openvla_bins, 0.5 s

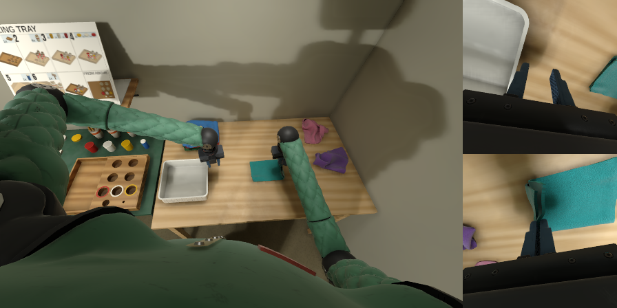R 258 39 924, 10 54 83, -99 12 5, 4. L -87 50 897, 4 54 84, 98 -20 8, 36. Base. Camera 1678, 0 -55 -84

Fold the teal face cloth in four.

73 136 131 131 149 113 5 115 124 126 127 136 132 84 128 128 128
